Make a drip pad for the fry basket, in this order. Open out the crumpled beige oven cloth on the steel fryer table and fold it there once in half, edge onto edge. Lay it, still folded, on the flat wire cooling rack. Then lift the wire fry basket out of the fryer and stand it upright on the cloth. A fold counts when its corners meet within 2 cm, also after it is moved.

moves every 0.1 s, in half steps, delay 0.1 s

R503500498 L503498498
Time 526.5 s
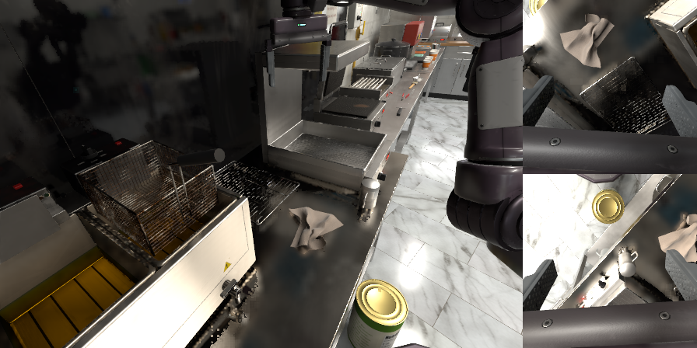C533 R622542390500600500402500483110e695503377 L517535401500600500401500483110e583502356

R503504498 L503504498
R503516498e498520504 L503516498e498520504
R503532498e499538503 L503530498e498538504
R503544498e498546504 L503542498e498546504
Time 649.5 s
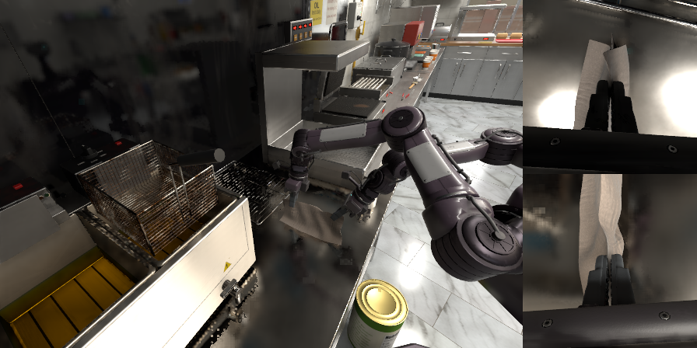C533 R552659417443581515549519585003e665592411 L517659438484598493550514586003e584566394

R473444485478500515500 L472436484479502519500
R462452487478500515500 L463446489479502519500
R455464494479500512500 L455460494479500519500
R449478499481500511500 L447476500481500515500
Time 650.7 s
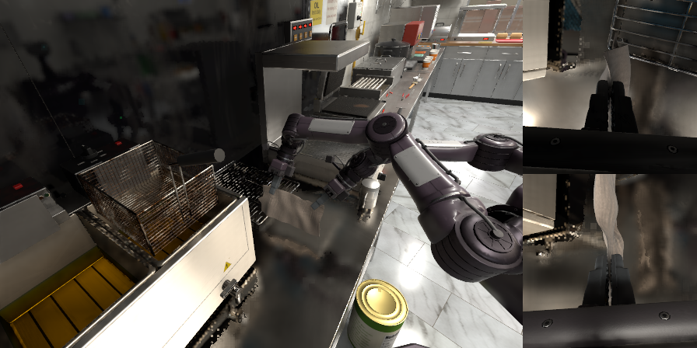C533 R534645416430571493543550575003e656594406 L499643437462587469544547576003e574569394

R501500497
hold
L502500496
hold
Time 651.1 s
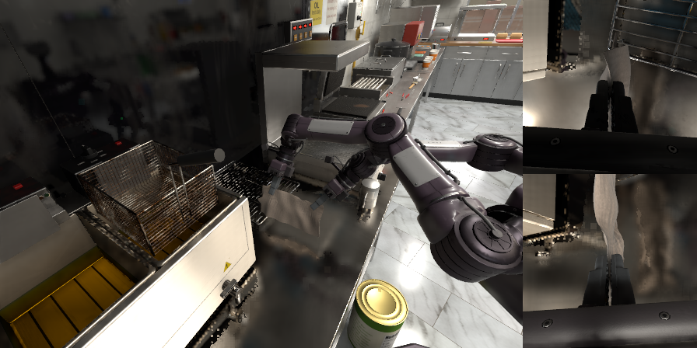C533 R533646416430571493543550575003e656594406 L498644437462587469544547577003e574569394

hold
hold
hold
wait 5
R506502503 L507502500
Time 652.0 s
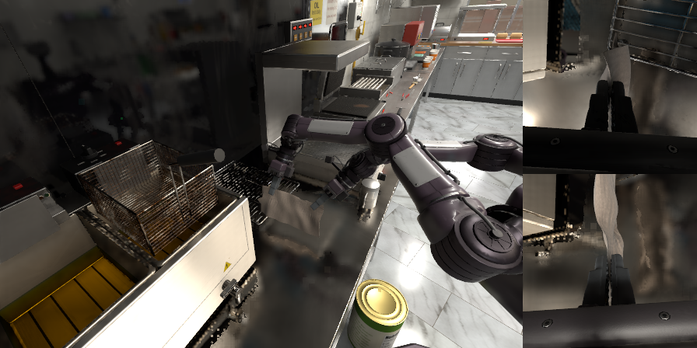C533 R533646416430571493543550575003e656594406 L498644437462587469544547577003e574569394

R510510510 L511506507
R515520519 L515514519502500499500
R520526527502500499500 L519520526503500498500
R523530533503500498500 L522526531505500497500
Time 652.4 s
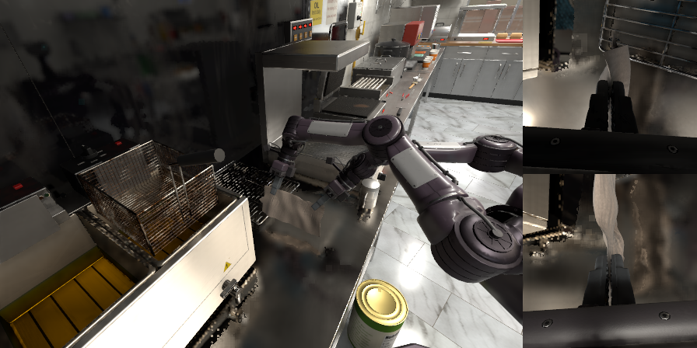C533 R535649420430571493543550575003e657595407 L500647440462588470545546577003e573570394

R524532534505500497500 L524528534507500496500
R525534536509500495500 L525526536510500497500
R526534538512500493500 L525526536511500496500
R529534539514500492500 L528530537512500493500
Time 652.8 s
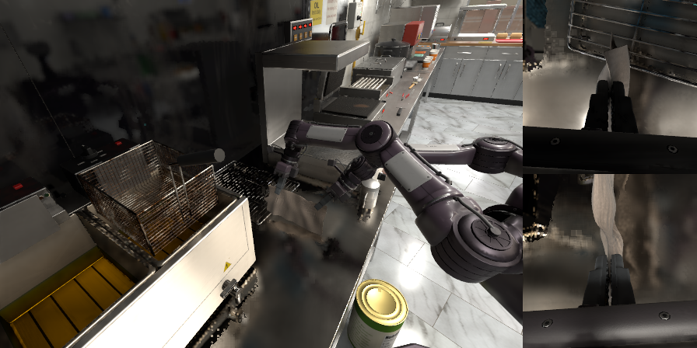C533 R540657428432574497545544578003e659597408 L505653449465590475546540579003e570574395

R527536540514500492500 L526532538516500491500
R525538536514500492500 L526534538519500489500
R524538534516500491500 L527534535521500488500
R523536533516500491500 L524534530525500488500
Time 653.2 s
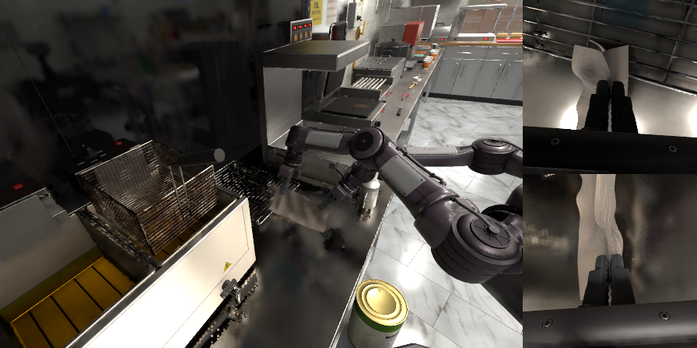C533 R545665437437578505547533582003e659598408 L510661458472595485548527584003e567578395

R522532526516500491500 L523534528525502488500e493520500
R518524520512500493500 L516526521519502489500e484526500
R510514510507500496500 L510518510514500492500e486522499
R505508504503500498500 L505510501
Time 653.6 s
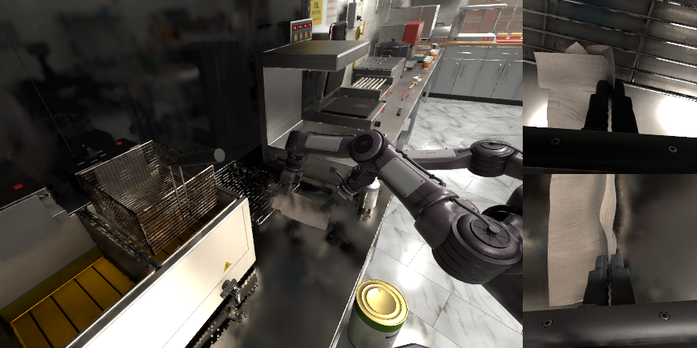C533 R549672443442580513549522585003e658599407 L514667464480598501550509586004e566580395

hold
hold
R505496497
hold
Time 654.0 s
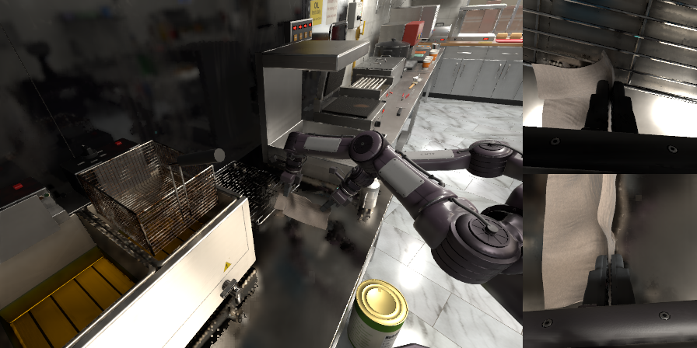C533 R549673443442580513549521585003e658599407 L514668464481598503550507586003e567581395

hold
R504498495 L504498495
hold
hold
hold
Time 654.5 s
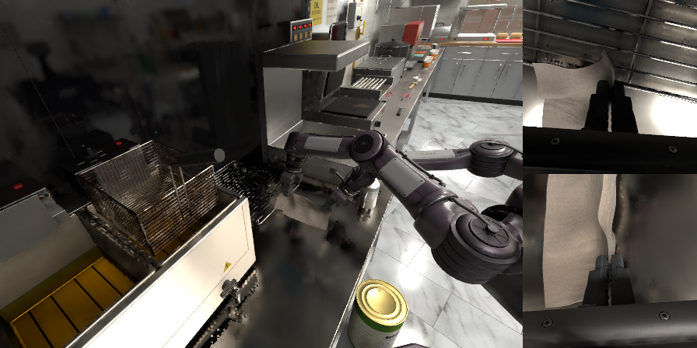C533 R549672443442580513549521585003e658599407 L514668464481598503550507586003e567581395

R502488492498500501500 L504488491498500501500
R501478486497500502500 L503478485493500504500
R500462477494500506500 L502464476488500507500
R500450472491500508500 L500454468484500509500
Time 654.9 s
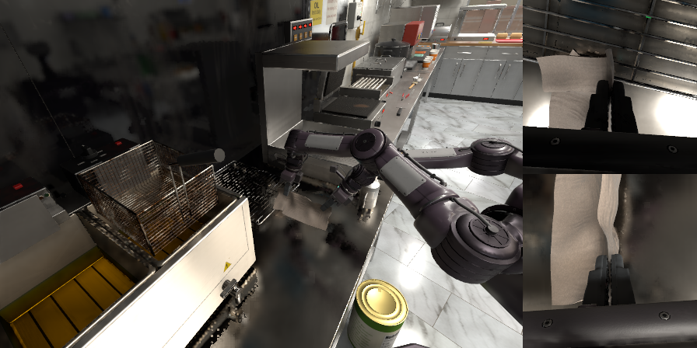C533 R548669441441580512548523584003e659598407 L514665462479598499550511586003e568579395

R499444466488500507500 L497448463483500510500
R497444463488498507500 L494448457481498511500
R490452459491494508500 L489458449482494508500
R489462460492492507500 L484466445485490506500
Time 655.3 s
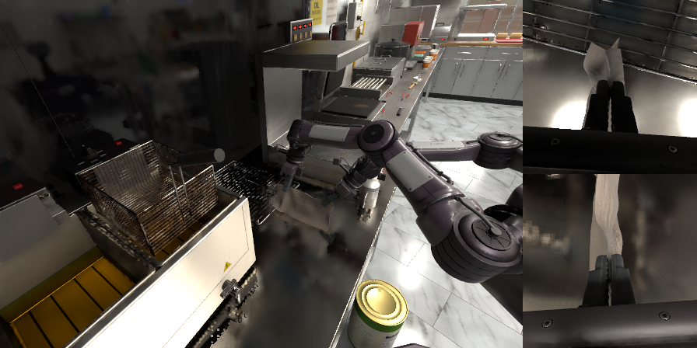C533 R547658434436577505546533582003e663595410 L512654455472595487547525584003e571574395

R487472457495490507500 L480476438487486505500
R486476455497486506500 L478480434489484504500
R487478457497486506500 L480482433489484504500
R487478457496486509500 L477480432489484504500
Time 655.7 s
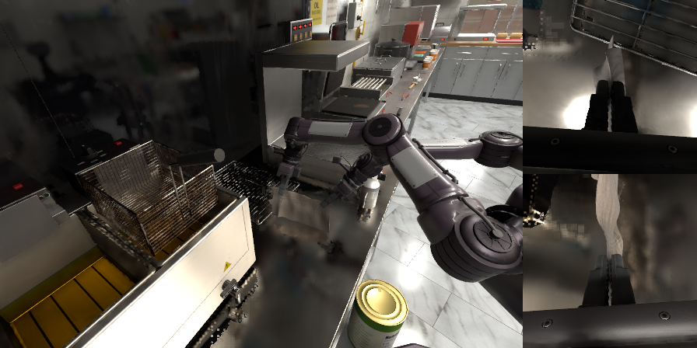C533 R544652425433574496537538585003e664594411 L507650442471593475537535586003e573569394

R487478457496486509500 L477482432489484504500
R485478458498486508500 L477482432491484505500
R486478455497486506500 L479482436491484505500
R489480460497488506500 L482482441490486503500
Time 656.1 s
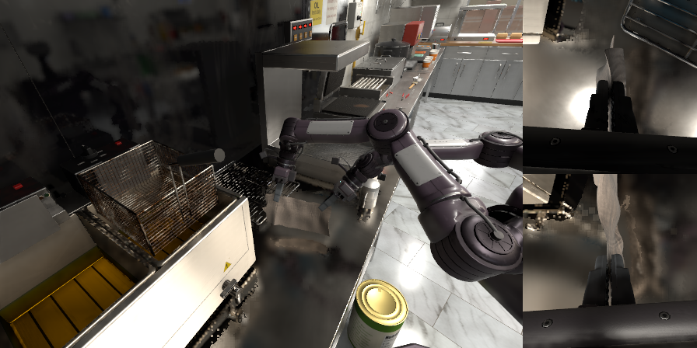C533 R540648416429570487526542587003e664594410 L501646428472589465525542587003e574566393

R493484472499492505500 L486486455492490502500
R496490481499494503500 L492492470495494503500
R499494491499496503500 L498494485497496502500
R502498496 L503496494
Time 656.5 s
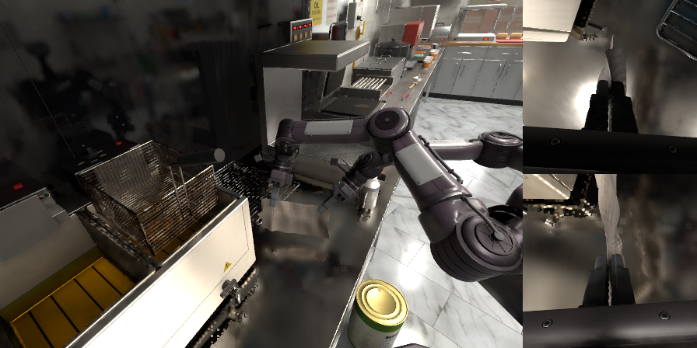C533 R538645411428567482519544588003e662594410 L498644419473587459519547586003e574565393

hold
hold
hold
hold
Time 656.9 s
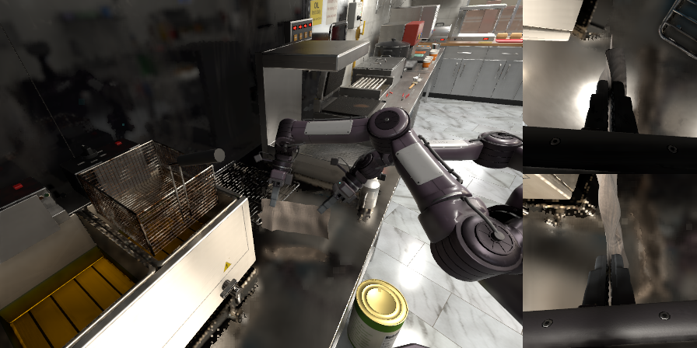C533 R538645411428567482518544588003e663594410 L498644419473587458518547586003e574565393

hold
hold
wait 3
R504502502 L504504502
R504508507 L504510507
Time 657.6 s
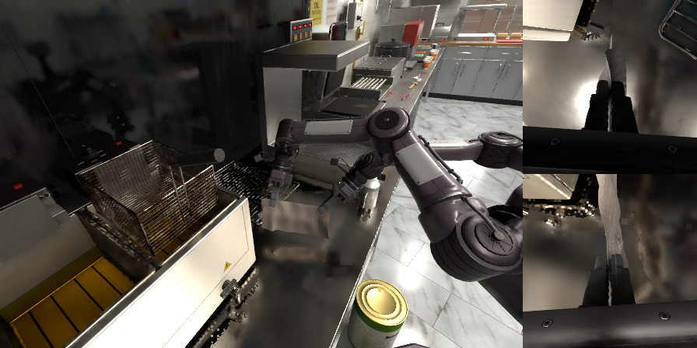C533 R538645411428567482519544588003e663594410 L498644419473587458518547586003e574565393

R506516515 L505518513
R508524521 L508524521
R511526526502500499500 L510528525503500501500
R510526529 L510528529504500500500
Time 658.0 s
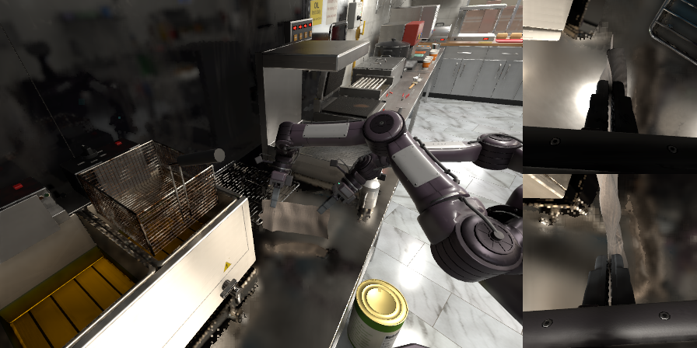C533 R538649414428567482519544588003e663596410 L499648423473587458518547586003e572568393

R511526531504500500500 L511526531506500499500
R510526533509500499500 L510524533508500498500
R511526535509500499500 L510520533511500498500
R511522531508500498500 L511518531511500498500
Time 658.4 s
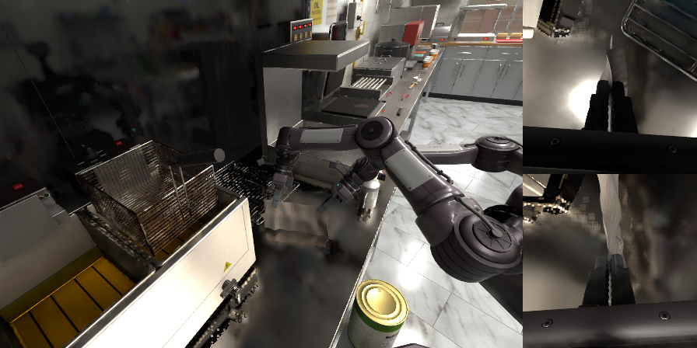C533 R540655422428568484519540589003e662597409 L501654430474589462519543588003e568571393

R510516525506500499500 L510514522508500498500
R506508515504500500500 L506508515506500499500
R506504506
hold
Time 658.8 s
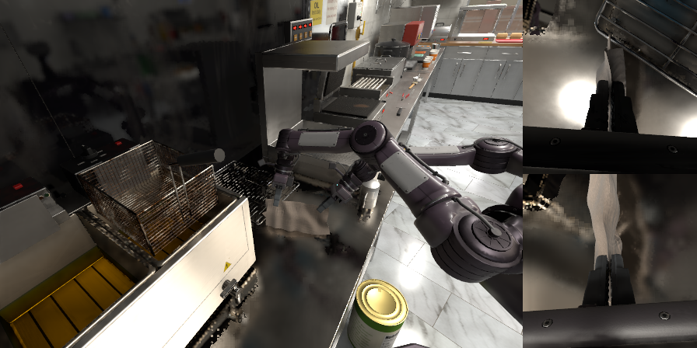C533 R541659428429569487519536591003e661598409 L502658437476591468519537591003e565573393

hold
L505498497
hold
hold
hold
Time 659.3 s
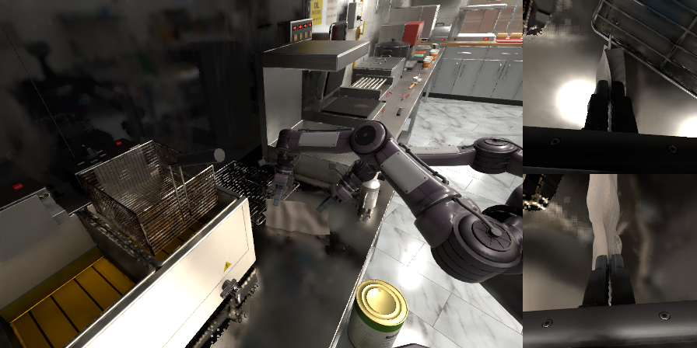C533 R541659428429569487519536591003e661598409 L502658437476591468519537591003e565573393

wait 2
R505498497502500499500 L507500496504500500500
R511500498503500498500 L511500496511500498500
R518502499507500496500 L519502496519500493500
R524502498510500497500 L524502498527500491500
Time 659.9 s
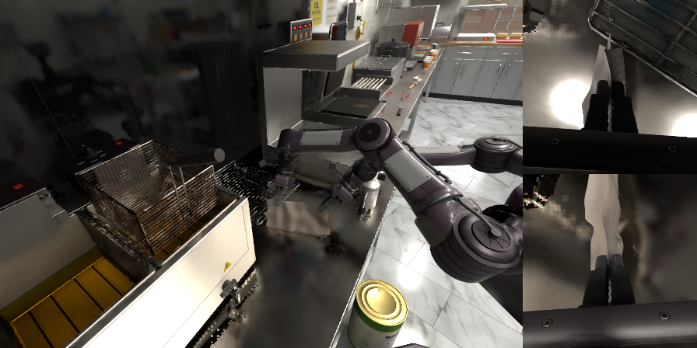C533 R542660428430571489520534592003e662598409 L503658437477593473520532593003e568572394

R526502497511498496500 L526504497533498490500
R525504499510498494500 L526504497535498489500e525484499
R521504497509500495500 L522504499535500489500
R517504497509500495500 L520506498533500490500
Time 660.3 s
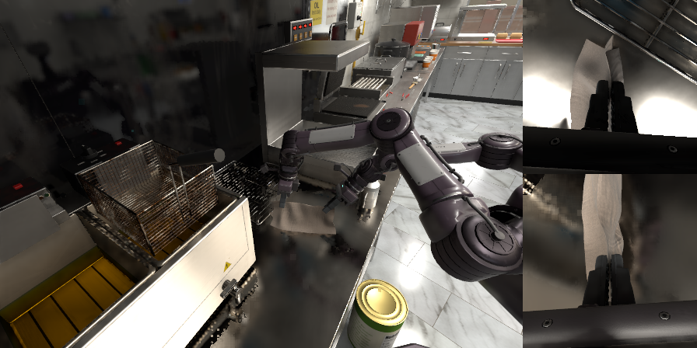C533 R547661428433574494520526594003e665596411 L508660436485599497521506598003e576566394

R517504497509498495500 L519504496533500490500
R517506497509498495500 L518504494535502489500
R516506495507500496500 L517504497533502490500
R516506495507500496500 L514506496532500491500
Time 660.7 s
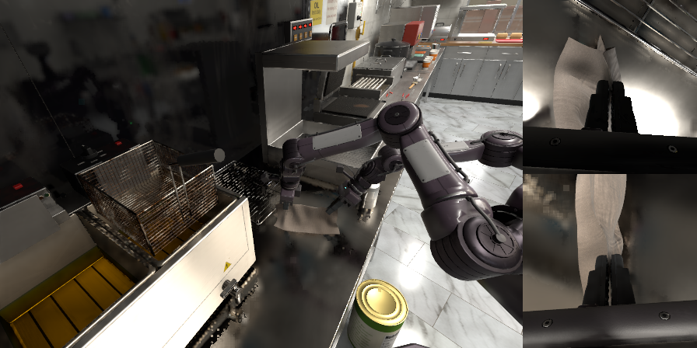C533 R550662428436577498520519596003e667594412 L512661436493597522521479596003e579562392

R513510495509500495500 L512512493527500491500
R509514492508500493500 L510518490521500492500
R505518488508498493500 L506524487511500496500
R503520489509498495500 L502528487502502496500
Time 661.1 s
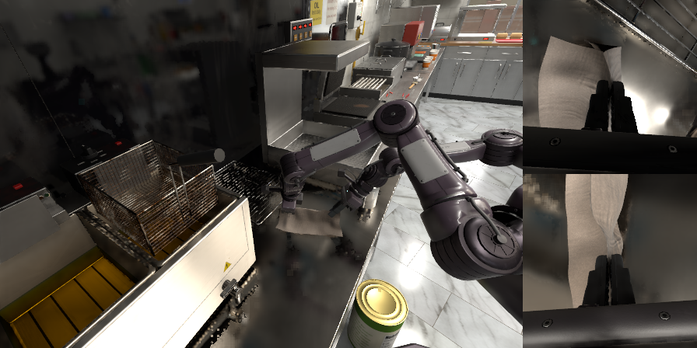C533 R552665427439579502521513597003e668594412 L514665435498592540519461590003e577560391

R503518489509500495500 L502526487490502499500
R503516489506500494500 L502522487480500502500
R503512489504500495500 L501518490473500506500
R502510492503500498500 L501514490471500505500
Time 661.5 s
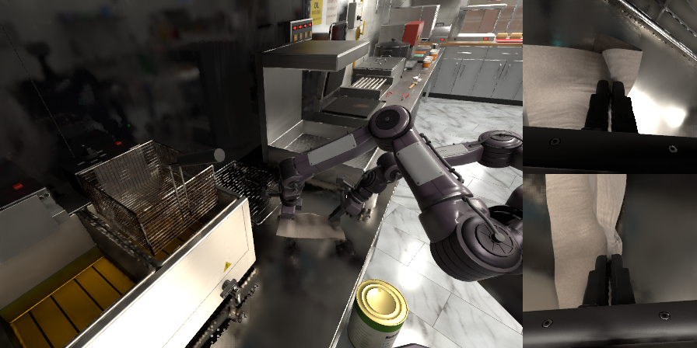C533 R552670425442581506521507598003e665594411 L513671432499595531519470593003e575564392

R500508493 L502510492475500505500
R500504493502500499500 L500504493483500503500
R501500495
L501500497498500501500
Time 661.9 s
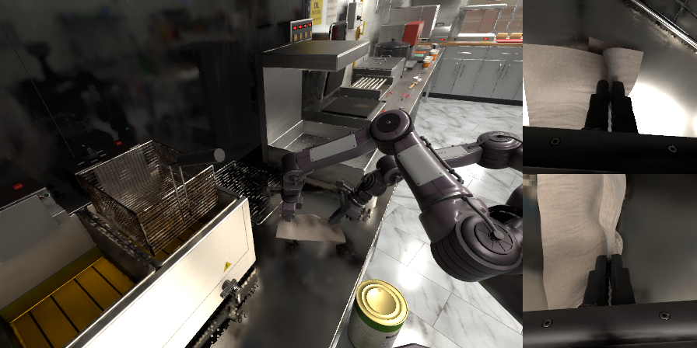C533 R552671424443582508521505598003e664595411 L513673431496599515520486597003e577567394

hold
hold
L503496498
hold
R502498499
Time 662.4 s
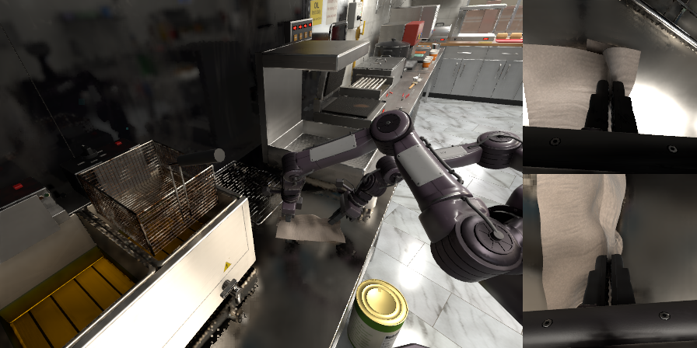C533 R552671424443582508521505598003e664594410 L513673431496599515520486597003e577568394

hold
hold
L502498499497500499514
L502498499496500500500
L503498498494500501500
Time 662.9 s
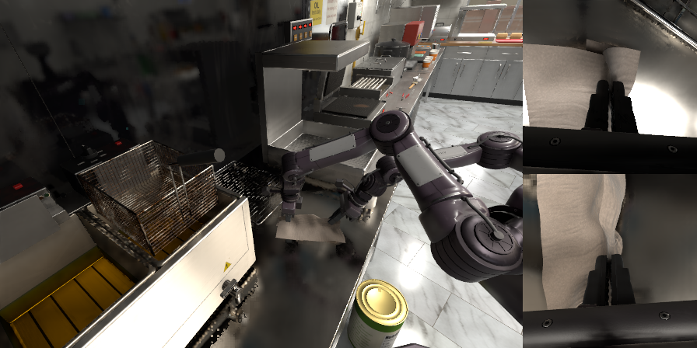C533 R552671424443582508521505598003e664594410 L513673431496599514520487597003e577568394

L503498498494500501500
L502498499495500503500
L501498497497500502500
L502496496497500502500
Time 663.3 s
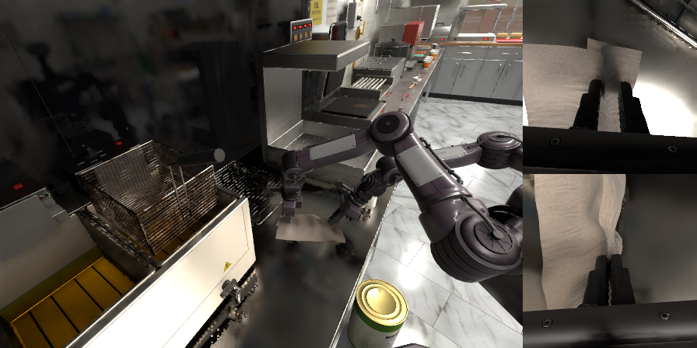C533 R552671424443582508521505598003e664595410 L513673431495599510521492597017e577568394

L502496496496500500500
hold
L502496499496500500500
L503494501494500501500
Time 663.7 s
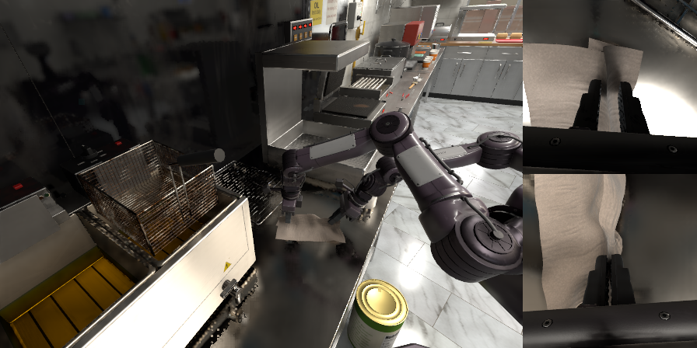C533 R552671424443582508521505598003e664594410 L513673431495600507521494598017e577569395

L504492500492500502500
L503492498
L502494499497500502500
hold
